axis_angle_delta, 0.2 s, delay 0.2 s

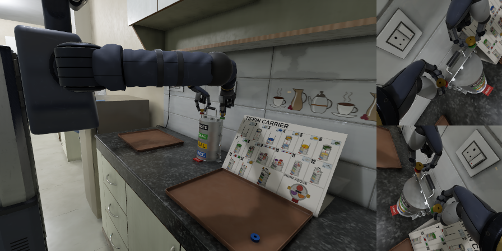R 703 -109 269, -1 -1 -100, 78 62 -1, 19, tips 14 30 124, 24 63 125, 7 65 125, -10 40 61, -21 40 55. L 705 47 269, 0 1 -100, -91 42 1, 19, tips 17 -30 124, 24 -64 125, 6 -64 125, -10 -40 61, -21 -39 55. Base. Camera -26 -743 426, 61 76 -23, 78 -62 4

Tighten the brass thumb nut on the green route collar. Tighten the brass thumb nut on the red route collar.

right position: -0.2 0.0 0.1; rotation: 0.00 0.00 -1.00 39.2; gripper: 0.4; thumb: 0.2 1.9 -0.6; index: -0.1 -0.8 -0.3; middle: 0.0 -0.9 -0.3; ring: 0.0 0.1 -0.4; little: 0.0 0.1 -0.3
left position: 0.1 -0.1 0.1; rotation: -0.02 0.01 -1.00 24.0; gripper: 0.4; thumb: -0.1 -1.5 -0.5; index: -0.1 0.8 -0.3; middle: 0.0 0.8 -0.4; ring: 0.0 -0.1 -0.3; little: 0.0 -0.1 -0.2
base: 0.0 0.0 0.0
